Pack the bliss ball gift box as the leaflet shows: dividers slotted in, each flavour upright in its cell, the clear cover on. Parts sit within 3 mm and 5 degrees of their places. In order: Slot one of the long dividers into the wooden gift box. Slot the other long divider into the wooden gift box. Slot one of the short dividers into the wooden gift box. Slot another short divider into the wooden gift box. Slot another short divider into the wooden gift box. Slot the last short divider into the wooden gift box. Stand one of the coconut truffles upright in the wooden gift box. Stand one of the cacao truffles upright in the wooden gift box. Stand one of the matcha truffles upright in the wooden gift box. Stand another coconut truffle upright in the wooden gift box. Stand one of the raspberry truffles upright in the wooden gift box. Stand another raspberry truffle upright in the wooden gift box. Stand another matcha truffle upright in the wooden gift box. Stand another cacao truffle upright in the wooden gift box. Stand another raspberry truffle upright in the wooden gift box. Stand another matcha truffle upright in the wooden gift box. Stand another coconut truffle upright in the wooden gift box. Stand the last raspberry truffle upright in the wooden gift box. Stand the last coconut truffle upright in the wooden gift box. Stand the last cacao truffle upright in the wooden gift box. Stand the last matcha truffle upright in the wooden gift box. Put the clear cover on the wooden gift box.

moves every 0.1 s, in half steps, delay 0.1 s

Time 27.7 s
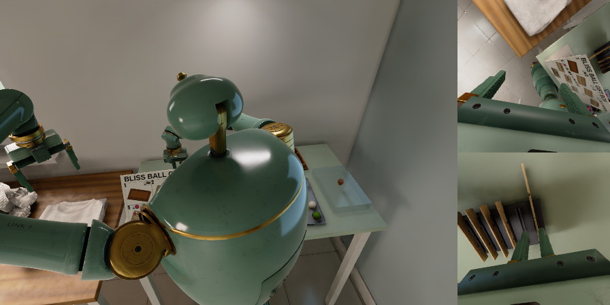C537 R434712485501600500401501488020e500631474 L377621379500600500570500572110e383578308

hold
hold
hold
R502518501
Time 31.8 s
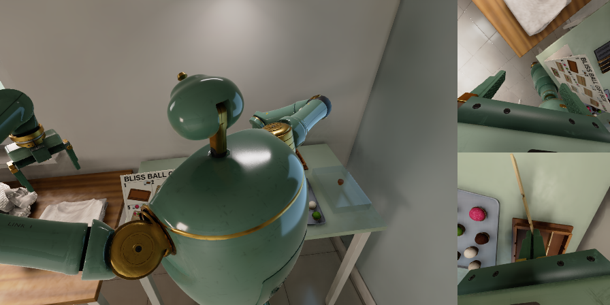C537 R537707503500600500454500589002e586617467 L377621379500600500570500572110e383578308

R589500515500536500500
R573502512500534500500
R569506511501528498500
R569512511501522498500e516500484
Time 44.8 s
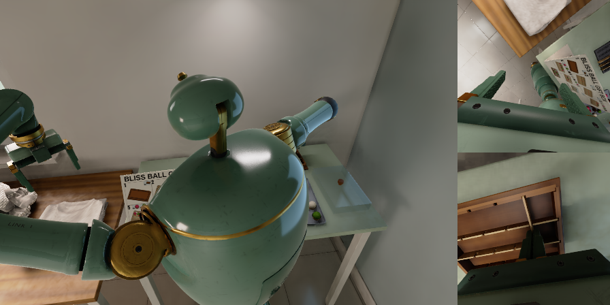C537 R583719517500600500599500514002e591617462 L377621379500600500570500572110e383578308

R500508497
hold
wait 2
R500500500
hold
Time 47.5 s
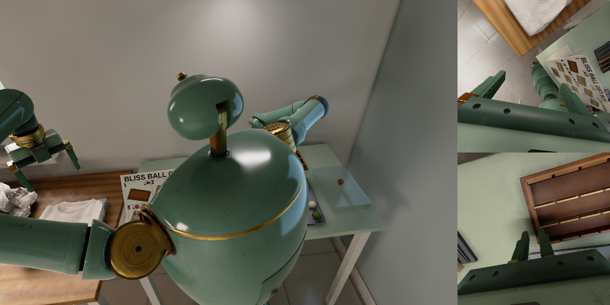C537 R531709504501600501599499512020e583619469 L377621379500600500570500572110e383578308

R394500473e435520537
R394500473e424516538
R393498475500502500500
R394498473
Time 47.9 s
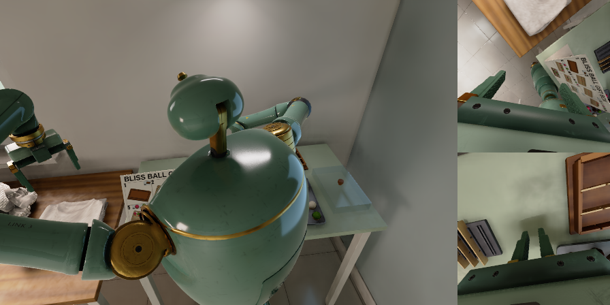C537 R507709499501600501599499512020e569624477 L377621379500600500570500572110e383578308

R394498473
R394500473
R394504473
R404508477
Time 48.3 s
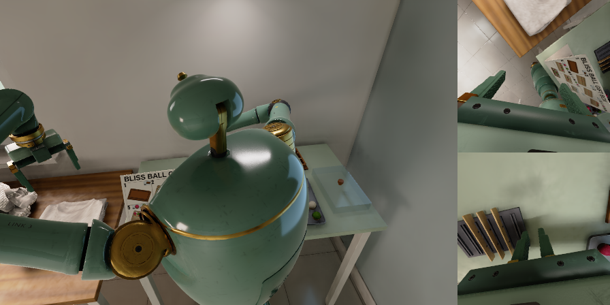C537 R484709493501600500599499511020e550628482 L377621379500600500570500572110e383578308

R430514483500502500500
R459518489
R484510494
hold
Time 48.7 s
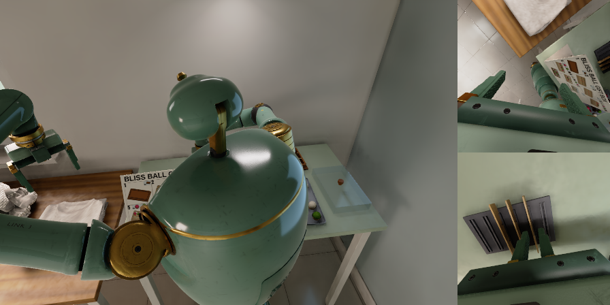C537 R467712489502600500599498510020e534632483 L377621379500600500570500572110e383578308

hold
hold
hold
hold
R503502500
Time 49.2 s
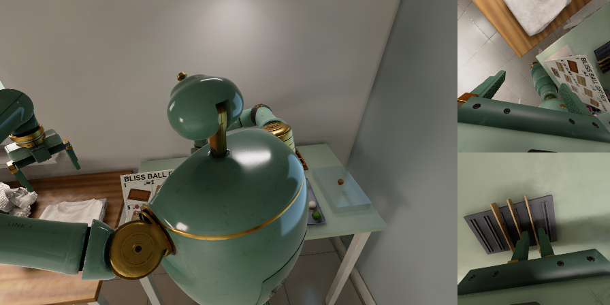C537 R467713489501600500599499511020e534632483 L377621379500600500570500572110e383578308

hold
hold
hold
R500516500
R500532500
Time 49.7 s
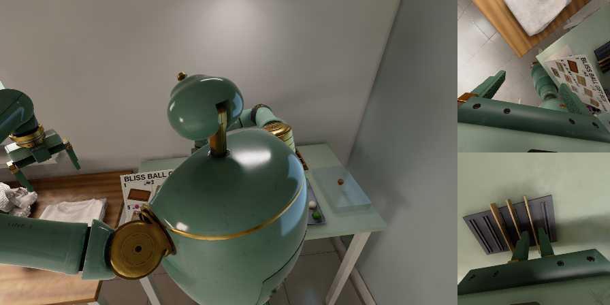C537 R467713489501600500599499511020e534633483 L377621379500600500570500572110e383578308

R500532500
R500524500
R500512500
hold
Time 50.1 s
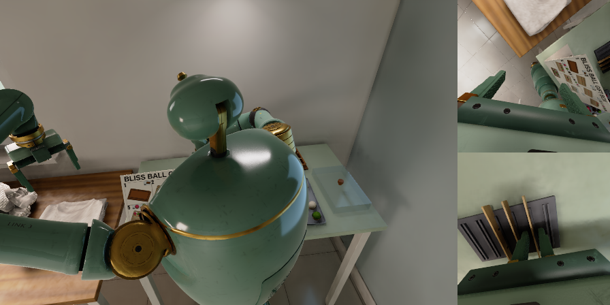C537 R467720489501600500599499510020e533636482 L377621379500600500570500572110e383578308

hold
R501500498499500502480
hold
hold
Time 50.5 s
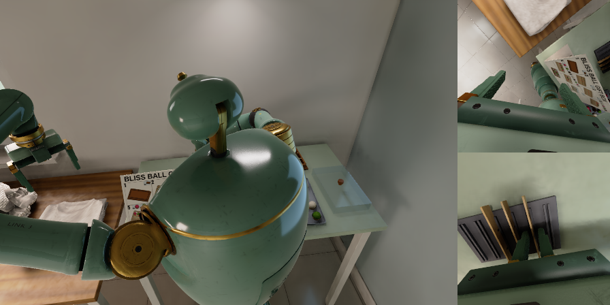C537 R467720489501600500599499511006e533636481 L377621379500600500570500572110e383578308

hold
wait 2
R500482500
R502464501
R507450501
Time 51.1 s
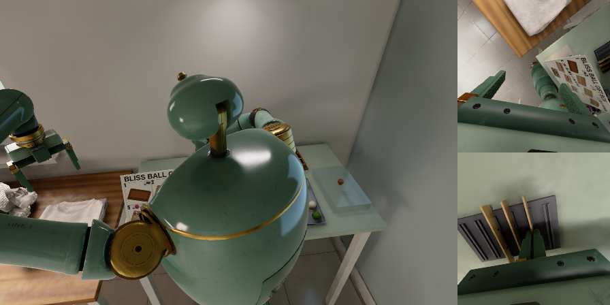C537 R467719489500600500599500511002e533636482 L377621379500600500570500572110e383578308

R520446504
R552458513501498498500
R583474520
R598486523
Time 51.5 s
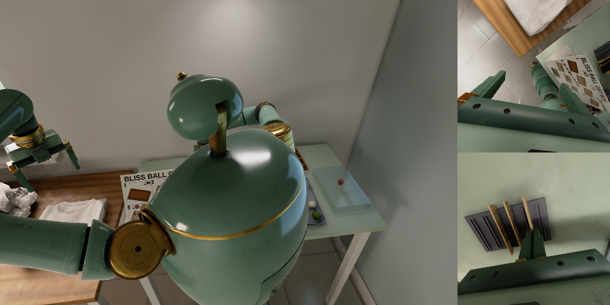C537 R473708490501600501599499511002e541630483 L377621379500600500570500572110e383578308

R601496526
R600500524
R600500524500498500500
R600500524
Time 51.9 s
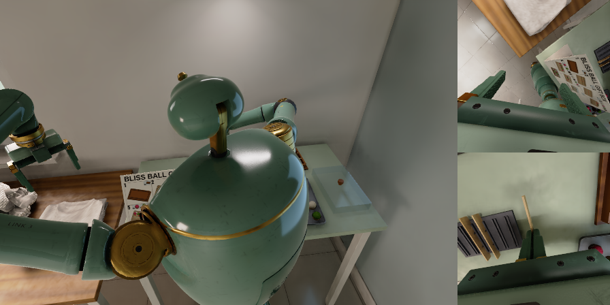C537 R495707496501600501599499511002e560626480 L377621379500600500570500572110e383578308

R603500524
R601498526
R600500524
R600500524
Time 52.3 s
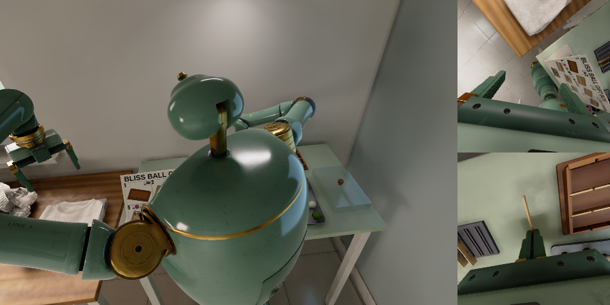C537 R517707501500600501599500512002e576621473 L377621379500600500570500572110e383578308

R600500524500498500500
R600498524
R601498526
R600500524
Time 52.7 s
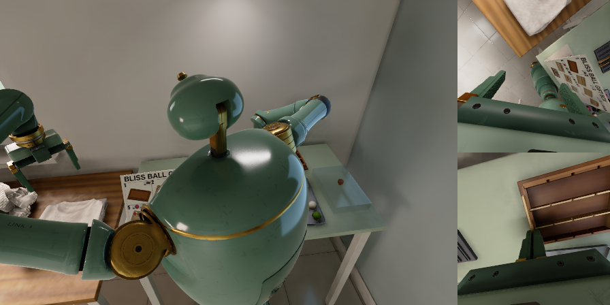C537 R539707507500600500599500513002e587617466 L377621379500600500570500572110e383578308

R600502524e528492474 Le500500500
R600508524501498498500
R591514522
R566524514
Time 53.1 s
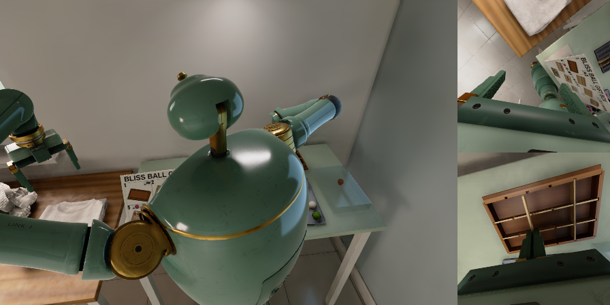C537 R561708512500600500599500514002e593614460 L377621379500600500570500572110e383578308

R539528509
R516518506
hold
R498500499
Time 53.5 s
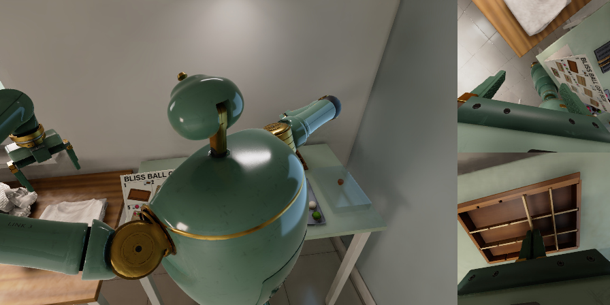C537 R571713515501600500599499514002e593615461 L377621379500600500570500572110e383578308

hold
hold
R498504499
R498508499
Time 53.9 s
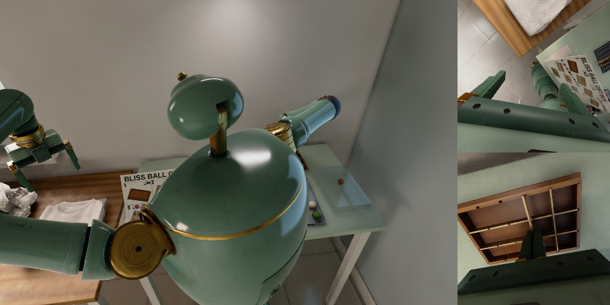C537 R571713515501600501599499514002e593615461 L377621379500600500570500572110e383578308

R498510499
R500510500
R500510500
R500514500
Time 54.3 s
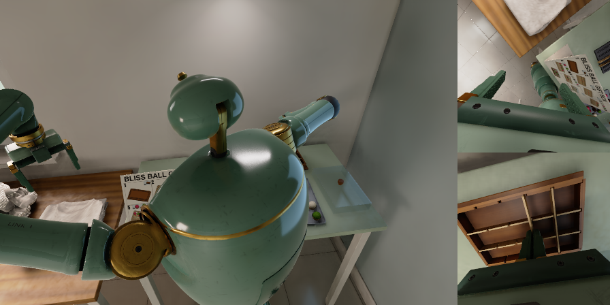C537 R571715515501600500599499514002e592615462 L377621379500600500570500572110e383578308

R498516499499500502500
R500512500
R498510499
R500508497
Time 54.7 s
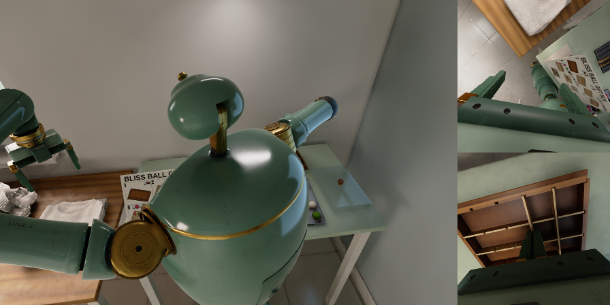C537 R571718515500600500599500514002e591616463 L377621379500600500570500572110e383578308

R500510500
R500512500
R500508500
hold
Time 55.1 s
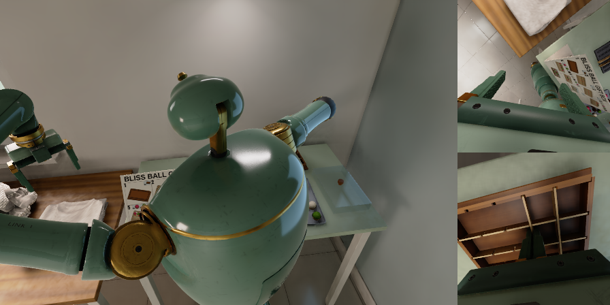C537 R571720515500600500599500514002e589617464 L377621379500600500570500572110e383578308

hold
hold
R500500500
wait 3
R500500500500500500518
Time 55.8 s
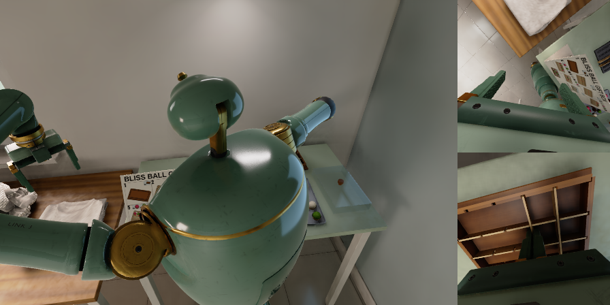C537 R571720515500600500599500514002e589617464 L377621379500600500570500572110e383578308

hold
hold
hold
R501494498
R501480498
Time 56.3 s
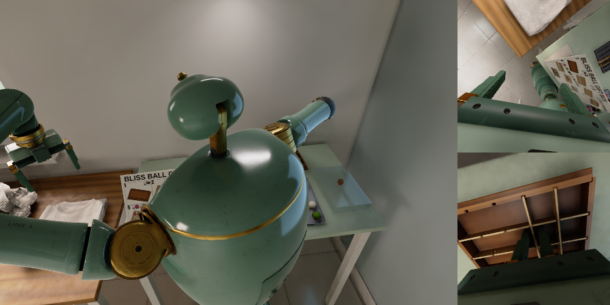C537 R571720515500600500599500514020e589617464 L377621379500600500570500572110e383578308

R494464498
R480454493
R457454489
R426468482
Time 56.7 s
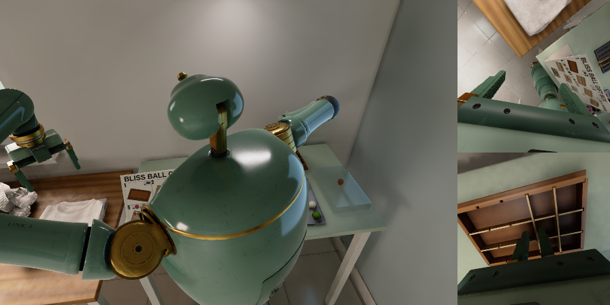C537 R569713514500600500599500514020e592615461 L377621379500600500570500572110e383578308

R403486476
R396496475500502500500
R396498475
R396500475
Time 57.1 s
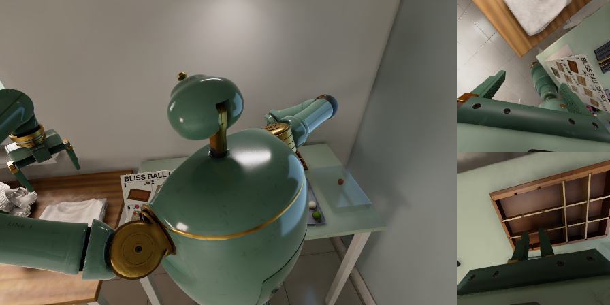C537 R550709510501600501599499514020e590615463 L377621379500600500570500572110e383578308

R394500473
R394500473
R396500475500502500500
R396498475e434518538
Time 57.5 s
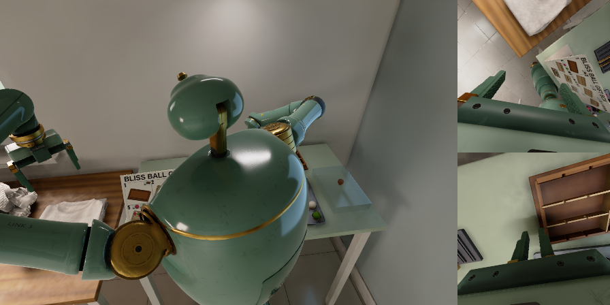C537 R526709504501600501599499513020e581620471 L377621379500600500570500572110e383578308

R396498475
R396498475500500500500
R396500475
R396498475
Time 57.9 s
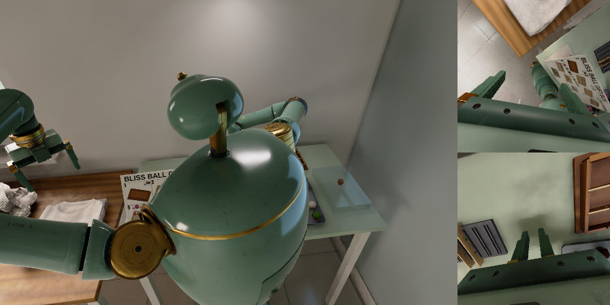C537 R503709499501600501599499512020e565624478 L377621379500600500570500572110e383578308

R397498473
R396498475500502500500
R396500475
R397504476
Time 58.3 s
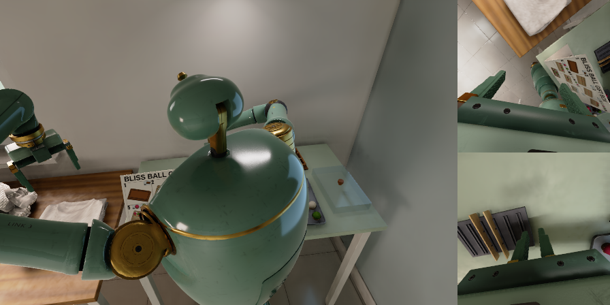C537 R480709493501600500599499511020e546629483 L377621379500600500570500572110e383578308

R409510478
R435518484
R462520489
R485510496
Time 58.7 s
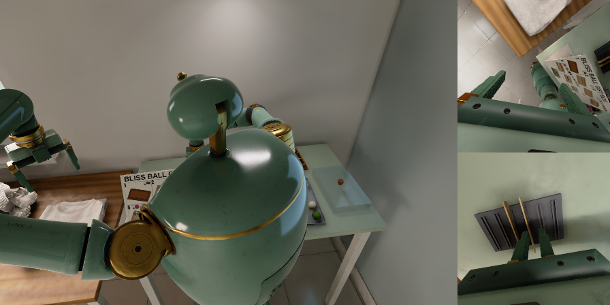C537 R460711489502600500599498511020e528633482 L377621379500600500570500572110e383578308

hold
hold
hold
R503518500
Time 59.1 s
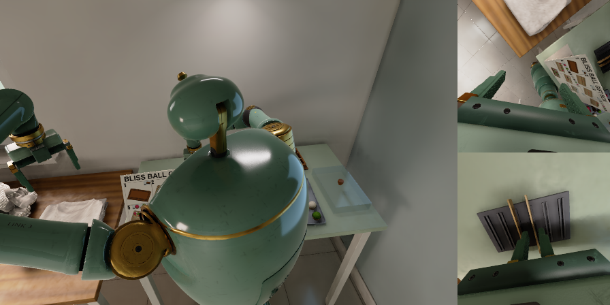C537 R458713488501600501599499511020e526634482 L377621379500600500570500572110e383578308

R503536500500502503500
R502536501
R500524500
R500512500
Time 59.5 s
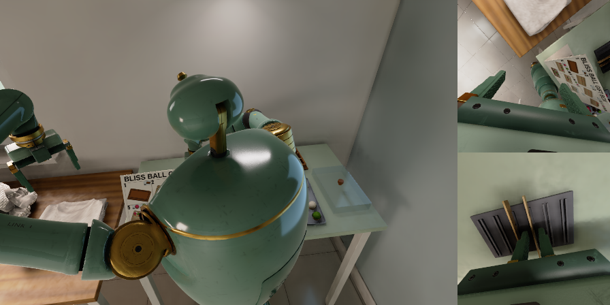C537 R459719488500600500599500510020e525637481 L377621379500600500570500572110e383578308

hold
hold
R501500498500500500480
hold
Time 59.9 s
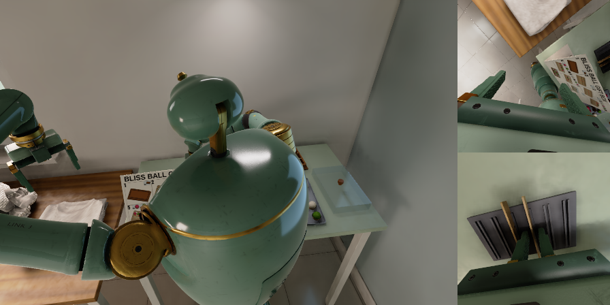C537 R459720488500600501599500510020e525638480 L377621379500600500570500572110e383578308

hold
hold
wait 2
R500480500
R503462500
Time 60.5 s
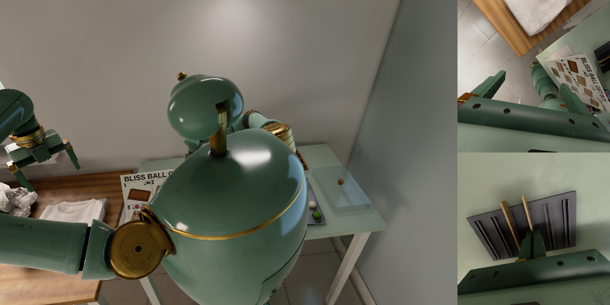C537 R459720488500600501599500510002e525638480 L377621379500600500570500572110e383578308

R512446502
R527440505498500499500
R561454515
R591476522498498499500
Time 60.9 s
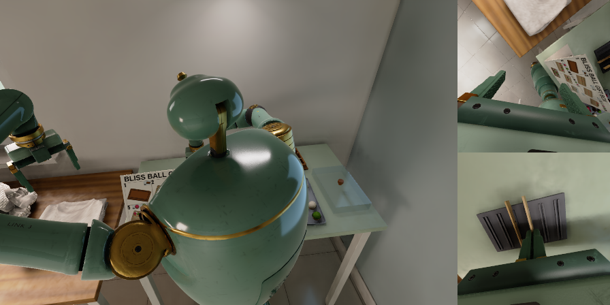C537 R461710489500600501599500510002e530632482 L377621379500600500570500572110e383578308

R607492525
R609498526
R609500526
R609500526498498499500
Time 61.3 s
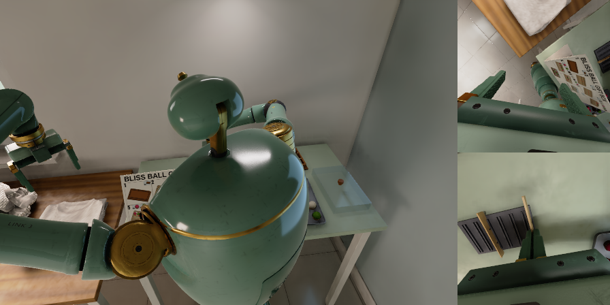C537 R483707494500600500599500511002e550628482 L377621379500600500570500572110e383578308

R609500526
R607500525
R607500525501500498500
R607500528501498498500
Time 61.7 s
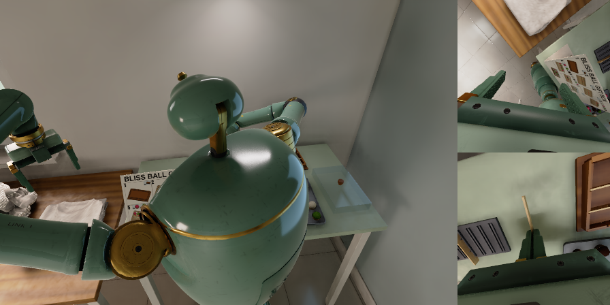C537 R507707500500600500599500512002e569623477 L377621379500600500570500572110e383578308

R606498527500498500500
R607498525
R609500526
R607502528
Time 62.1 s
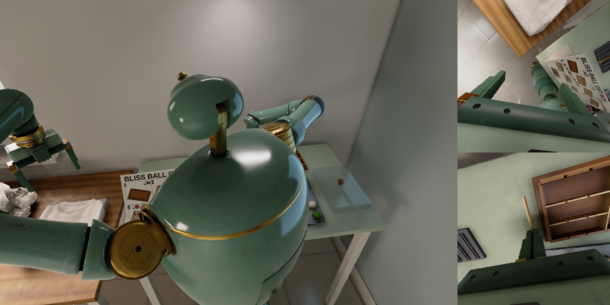C537 R531706506501600500599499513002e583619469 L377621379500600500570500572110e383578308

R606506527501498498500
R600514524
R574524518
R543530511
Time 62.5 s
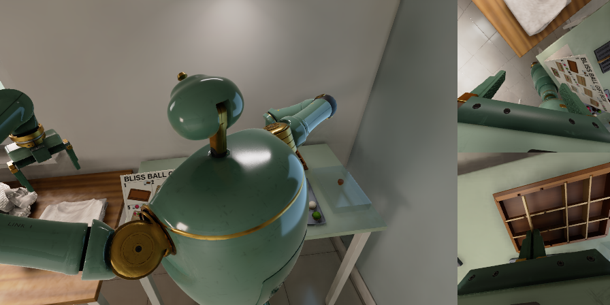C537 R554708512501600500599499514002e590615463 L377621379500600500570500572110e383578308

R517520504
R504506501
hold
hold
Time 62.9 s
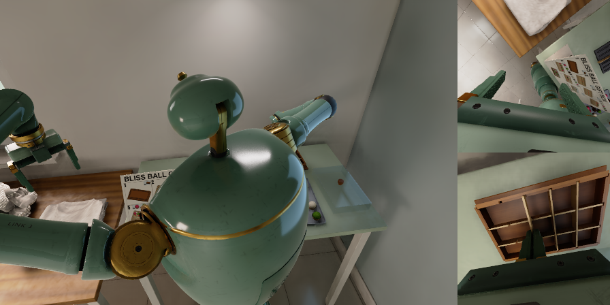C537 R560713513501600500599499514002e590615463 L377621379500600500570500572110e383578308

hold
hold
R498500499
hold
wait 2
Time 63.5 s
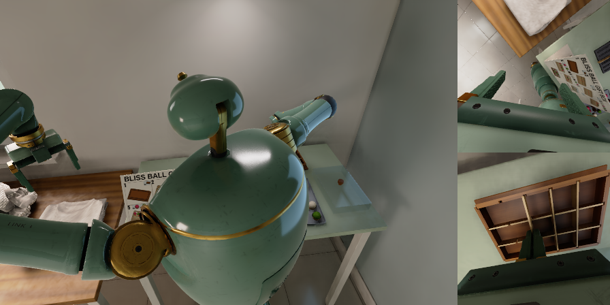C537 R559713513501600500599499514002e590615463 L377621379500600500570500572110e383578308

R500502500
R500506500
R498510499
R498510499
R500510500502498501500
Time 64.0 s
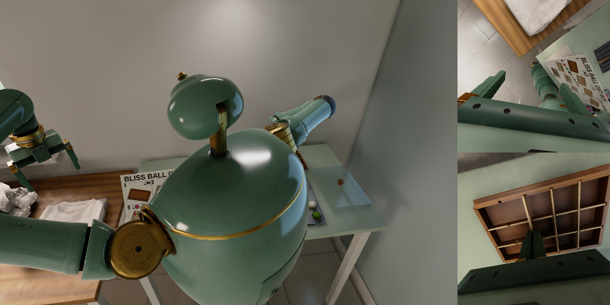C537 R559714513501600500599499514002e589616464 L377621379500600500570500572110e383578308

R502510501
R500512500
R500518500500500500500
R500498500
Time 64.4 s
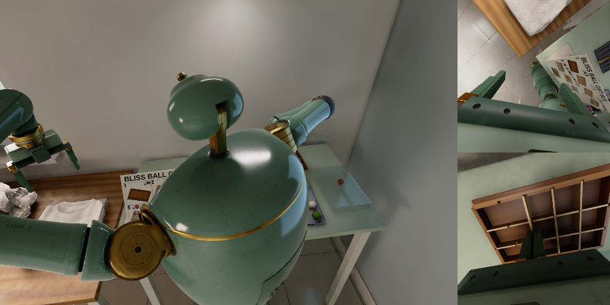C537 R559715513501600500599499514002e589617465 L377621379500600500570500572110e383578308

hold
hold
hold
hold
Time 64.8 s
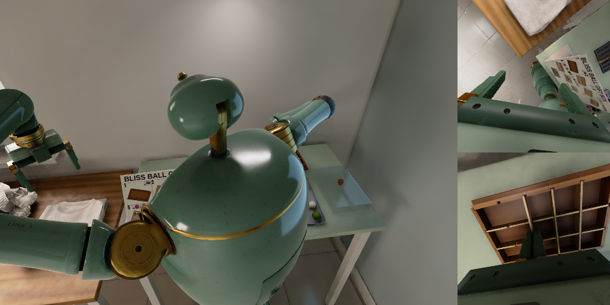C537 R559715513501600500599499514002e589616464 L377621379500600500570500572110e383578308

hold
R498488499
R498478499
R500476500
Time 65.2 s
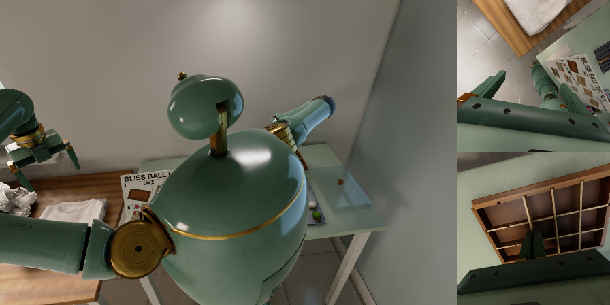C537 R559714513501600500599499514002e589616464 L377621379500600500570500572110e383578308

R500480500
R500488500
hold
hold
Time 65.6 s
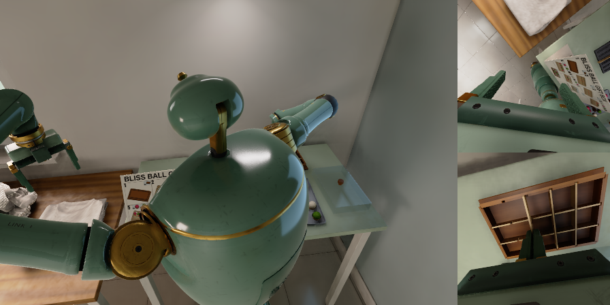C537 R559710513501600500599499514002e591615463 L377621379500600500570500572110e383578308

R500506500504500501500
R502510501507500501500
R503512500510500501500
R501510498510500501500
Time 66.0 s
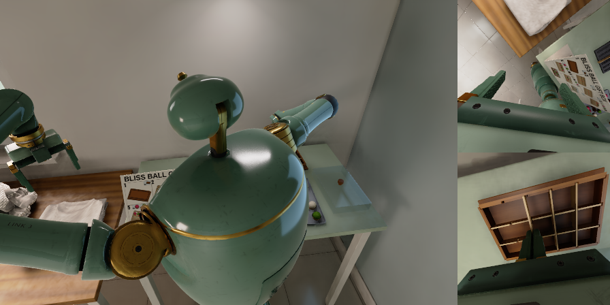C537 R559712513500600503599499514002e591615463 L377621379500600500570500572110e383578308

R500506500
R500502500502500501500
hold
hold
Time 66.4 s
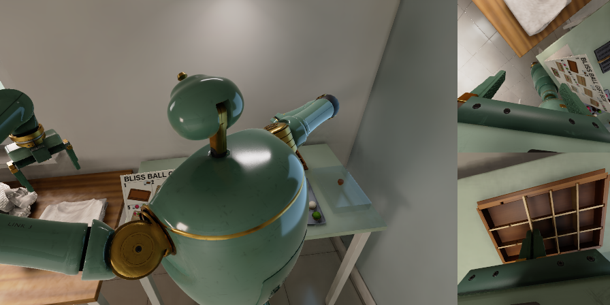C537 R559713513500600507599499514002e591614462 L377621379500600500570500572110e383578308

hold
R500504497
R500508497
R500510500
R500510500
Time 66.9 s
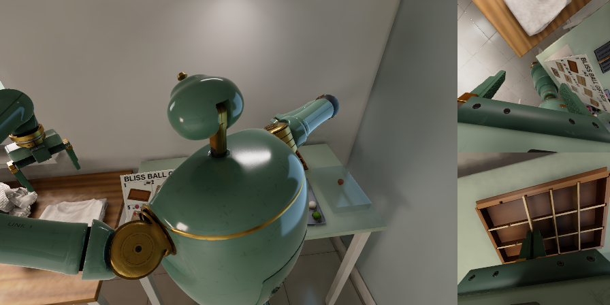C537 R559714513500600507599499514002e591615462 L377621379500600500570500572110e383578308

R500510500
R500512500
R500510500
R501510498
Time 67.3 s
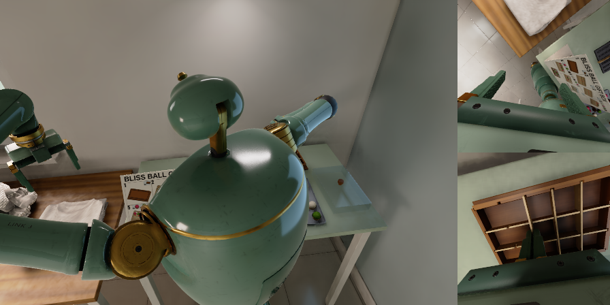C537 R559717513500600507599499514002e590616463 L377621379500600500570500572110e383578308

R501510498
R500510500
R500512500
R500510500
